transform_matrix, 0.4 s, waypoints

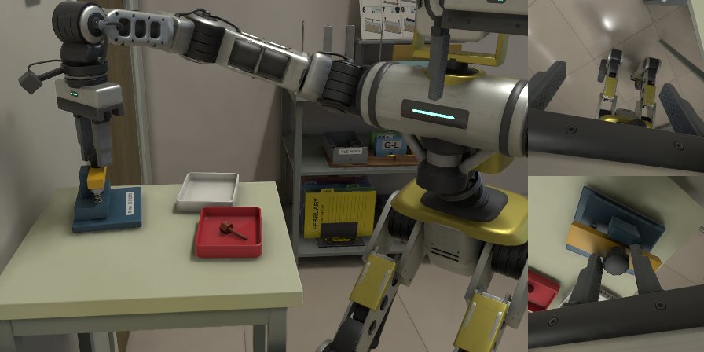R 520 -388 104, 0 0 -100, 0 -100 0, 34. L 369 164 263, 0 0 -100, 0 -100 0, 110. Base. Camera 997 357 418, -71 -59 -38, -64 77 0
right matrix: 1.000 -0.003 0.001 0.520 -0.003 -1.000 0.004 -0.388 0.001 -0.004 -1.000 0.104; gripper: 0.034
left matrix: 1.000 0.000 0.001 0.369 0.000 -1.000 -0.001 0.164 0.001 0.001 -1.000 0.263; gripper: 0.110
base: 0.000 0.000 0.000

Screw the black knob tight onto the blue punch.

right matrix: 0.995 -0.100 0.001 0.520 -0.100 -0.995 0.003 -0.388 0.001 -0.003 -1.000 0.103; gripper: 0.014
left matrix: 1.000 0.001 0.001 0.369 0.001 -1.000 -0.001 0.164 0.001 0.001 -1.000 0.263
